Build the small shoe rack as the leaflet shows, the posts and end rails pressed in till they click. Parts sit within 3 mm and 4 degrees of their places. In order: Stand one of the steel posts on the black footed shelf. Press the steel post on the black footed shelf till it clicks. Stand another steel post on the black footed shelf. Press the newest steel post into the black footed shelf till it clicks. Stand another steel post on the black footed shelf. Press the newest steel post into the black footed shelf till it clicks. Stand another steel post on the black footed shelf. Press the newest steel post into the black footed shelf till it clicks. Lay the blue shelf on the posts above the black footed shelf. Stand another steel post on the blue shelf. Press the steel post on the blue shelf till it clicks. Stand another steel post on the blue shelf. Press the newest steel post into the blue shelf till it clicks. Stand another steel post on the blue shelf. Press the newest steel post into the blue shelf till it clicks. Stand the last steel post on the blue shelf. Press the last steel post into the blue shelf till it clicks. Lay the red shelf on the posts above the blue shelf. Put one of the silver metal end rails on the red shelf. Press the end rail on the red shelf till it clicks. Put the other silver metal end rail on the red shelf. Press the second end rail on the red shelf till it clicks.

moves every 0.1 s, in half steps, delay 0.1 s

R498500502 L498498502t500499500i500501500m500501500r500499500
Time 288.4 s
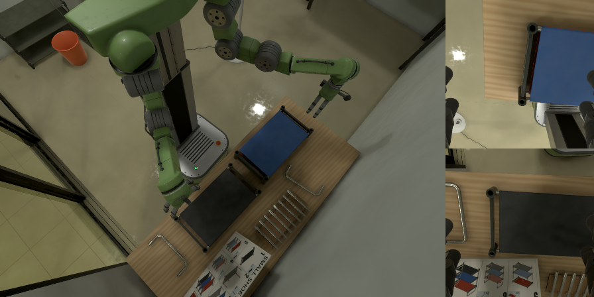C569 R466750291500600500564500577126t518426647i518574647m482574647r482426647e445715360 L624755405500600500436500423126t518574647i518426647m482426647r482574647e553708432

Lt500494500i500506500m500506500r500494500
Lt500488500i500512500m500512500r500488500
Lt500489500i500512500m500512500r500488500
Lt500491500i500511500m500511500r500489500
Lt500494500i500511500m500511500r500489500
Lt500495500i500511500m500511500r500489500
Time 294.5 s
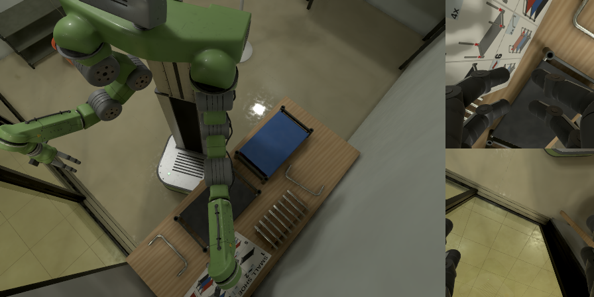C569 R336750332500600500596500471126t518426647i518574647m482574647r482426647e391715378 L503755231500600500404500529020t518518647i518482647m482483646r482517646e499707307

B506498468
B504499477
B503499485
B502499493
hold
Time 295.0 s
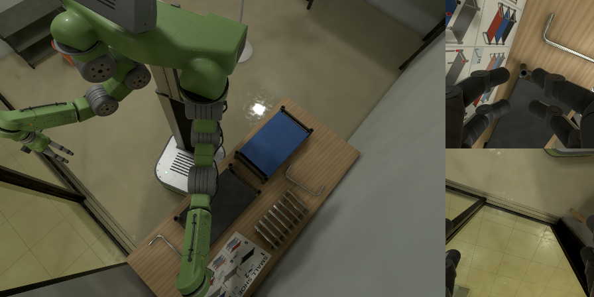C569 R328750343500600500592500461126t518426647i518574647m482574647r482426647e388715383 L483755224500600500408500539020t518518647i518482647m482483646r482517646e488708300

hold
hold
R502506502e498508498 L502506502e500508498
R500522502e498524500 L500522502e500522498
R500540502e498540500 L500538502e498538498
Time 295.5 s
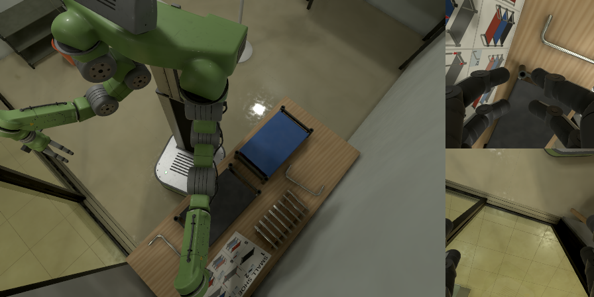C569 R328751343500600500592500460126t518426647i518574647m482574647r482426647e388716383 L483756224500600500408500540020t518518647i518482647m482483646r482517646e488708300

R500548502e500548500 L500548502e498546498
R502550502e500550500 L500550502e500550500
R502542502e498544500 L502542502e500546498
R502530502e498532498 L502528502e500534498
L502512502
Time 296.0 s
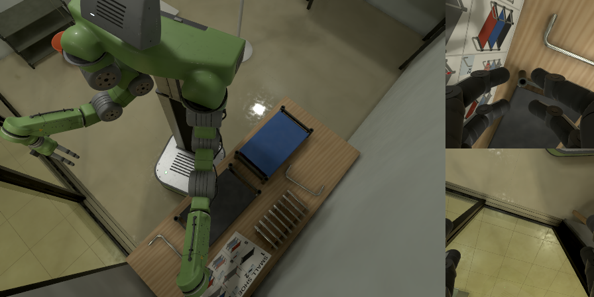C569 R328763343500600500592500460126t518426647i518574647m482574647r482426647e388728383 L482768224500600500408500540020t518518647i518482647m482483646r482517646e488720300

hold
hold
hold
L501500504500498500500
L508508513500490502500
L519520527500478502500
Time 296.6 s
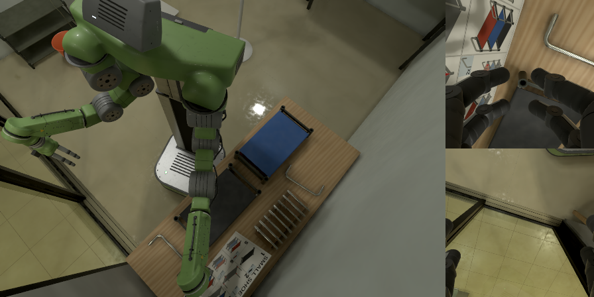C569 R328764343500600500592500460126t518426647i518574647m482574647r482426647e388729383 L483769224500600500408500539020t518518647i518482647m482483646r482517646e488722300

L532530543499468504500
L547534555499464504500
L562536565499462504500
L570536574499464504500
L576532577501468504500e523532570
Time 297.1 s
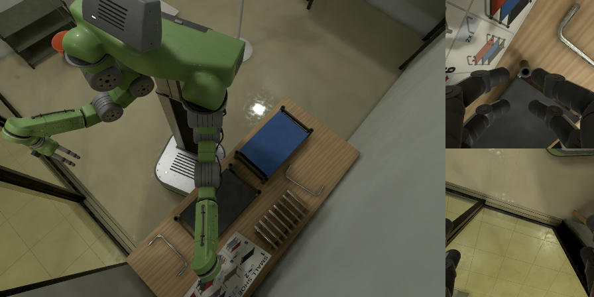C569 R328764343500600500592500460126t518426647i518574647m482574647r482426647e388729383 L492777236497600499401497513020t518518647i518482647m482483646r482517646e492728312

L580526578502474502500
L582524576502476500500
L585524572502478500500
L587526569502478500500
L592528567502476498500
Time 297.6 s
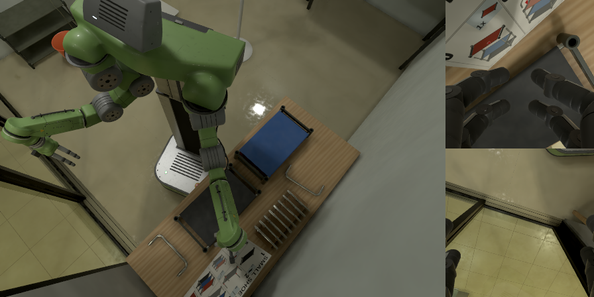C569 R328764343500600500592500460126t518426647i518574647m482574647r482426647e388729383 L513784255495600498401495488020t518518647i518482647m482483646r482517646e497734330

L592528563502476498500
Re500498500 L595530558502476498500e514520518
L599534546502474498500
L599538532502470498500
L594546503503466496500
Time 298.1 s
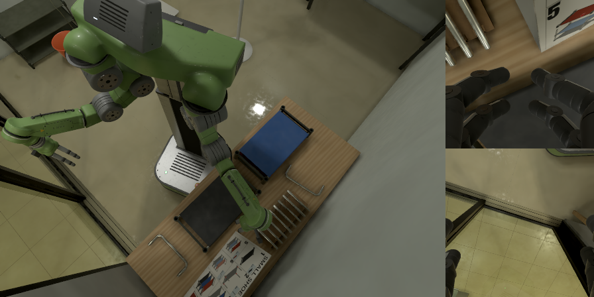C569 R328764343500600500592500460126t518426647i518574647m482574647r482426647e388729383 L537792271495600498406495466020t518518647i518482647m482483646r482517646e500738337

L586554474503464494500
L572556445503462494500
L556554429501464494500
L538542429501470494500
L522530442501478494500
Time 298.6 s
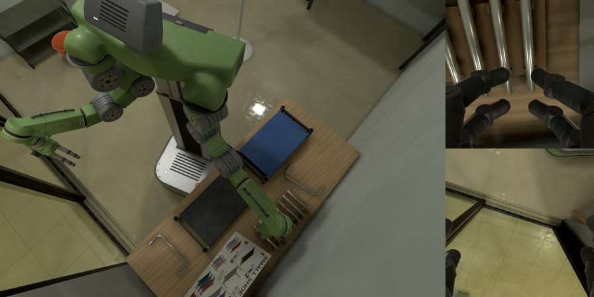C569 R328764343500600500592500460126t518426647i518574647m482574647r482426647e388729383 L558806263497600500422498438020t518518647i518482647m482483646r482517646e513739324

L509514465499488496500
hold
L498496498
hold
L498500500
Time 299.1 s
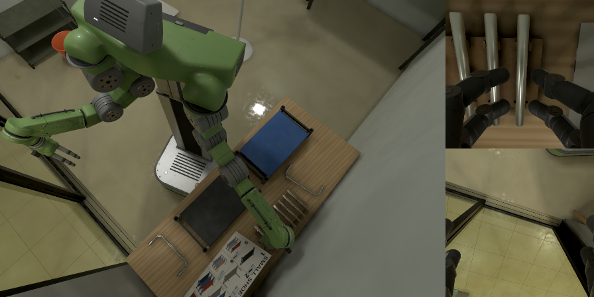C569 R328764343500600500592500460126t518426647i518574647m482574647r482426647e388729383 L562811255500600501429500430020t518518647i518482647m482483646r482517646e517738317

L496514501
L494526501
L496530501
L498528502
L499526504
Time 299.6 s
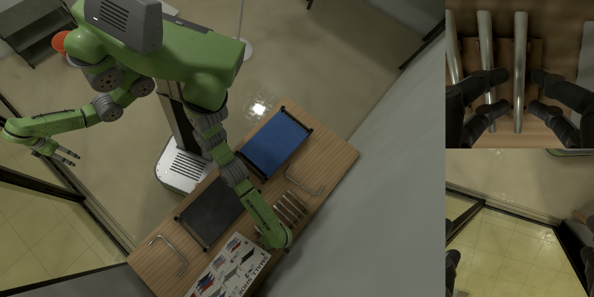C569 R328764343500600500592500460126t518426647i518574647m482574647r482426647e388729383 L561815255500600500429500430020t518518647i518482647m482483646r482517646e517739316

L500522502
L500512502
L497510504
Lt500495500i500504500m500504500r500496500
hold
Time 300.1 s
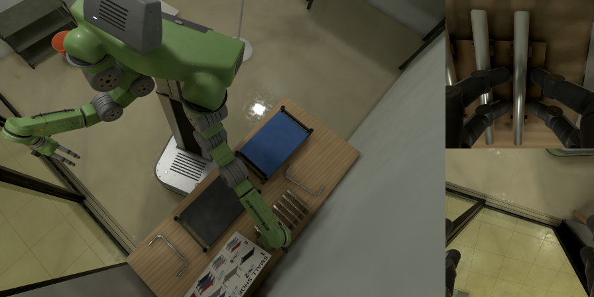C569 R328764343500600500592500460126t518426647i518574647m482574647r482426647e388729383 L561819255500600500429500430019t518518646i518483646m482483646r482517646e517740316

hold
Lt500495500i500504500m500504500r500496500
Lt500496500i500504500m500504500r500496500
Lt500501500i500499500m500499500
Lt500497499i500504499m500503499r500497499
